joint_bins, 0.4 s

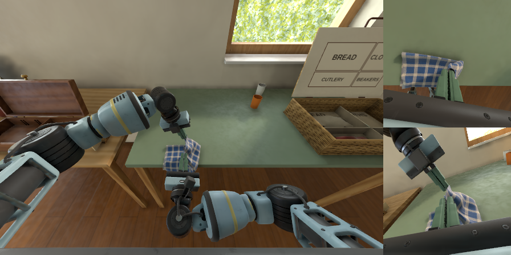R joints 70 9 -97 106 -47 -101 -85, 466 31 93, 100 -1 0, -1 -100 -9, 2. L joints 99 20 -75 81 79 -80 -122, 573 37 98, 7 -29 -95, -1 -96 29, 2. Torso joints 419. Base. Head 0 45. Camera 189 0 530, 71 0 -70, 0 -100 0

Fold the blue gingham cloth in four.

130 122 124 122 131 127 80 9 120 142 135 133 137 135 116 0 128 128 128 128 128 128
